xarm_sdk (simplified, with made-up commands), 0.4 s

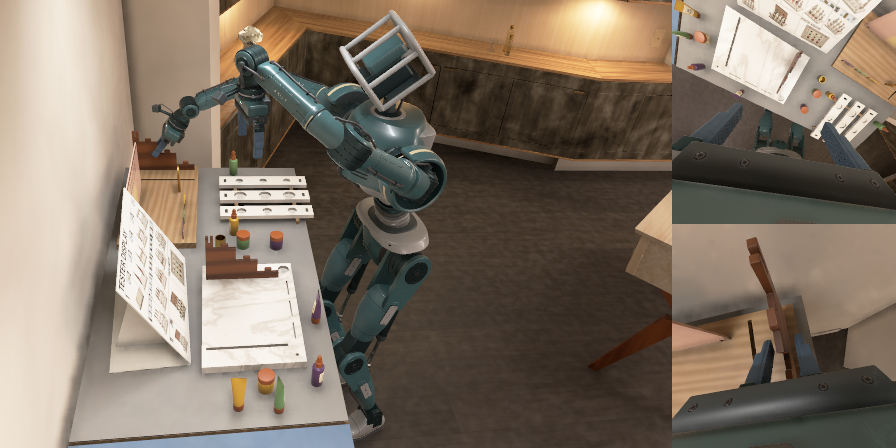R 583 -594 76, 56 -15 -82, -26 -97 0, 30. L 466 81 452, 0 0 -100, 0 -100 0, 110. Base. Camera 906 1379 1188, -39 -72 -58, -90 41 10
right.set_servo_cartesian([583.2, -593.7, 75.8, 179.8, -35.2, -15.0])
right.set_gripper_position(230)
left.set_servo_cartesian([466.2, 81.4, 451.7, 180.0, 0.1, 0.0])
left.set_gripper_position(850)
base.move(0.0, 0.0, 0.0)

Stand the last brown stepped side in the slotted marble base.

right.set_servo_cartesian([582.2, -593.9, 46.2, 179.8, -35.3, -15.0])
left.set_servo_cartesian([466.3, 81.7, 451.6, 180.0, 0.1, 0.1])
